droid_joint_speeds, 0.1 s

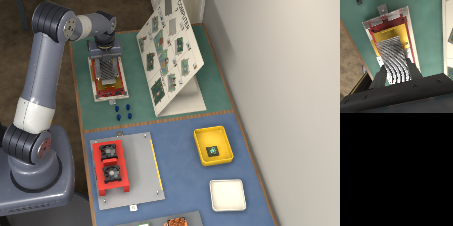R joints -54 41 83 0 56 -36, 339 386 893, -1 -1 -100, 100 0 -1, 49. Torso joints 484. Base. Camera 236 -845 2269, 17 57 -80, 98 -21 6

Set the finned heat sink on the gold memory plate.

[-0.01, 0.12, -0.04, 0.00, -0.08, 0.01, 0.66, 0.000, 0.000, 0.000, 0.00]
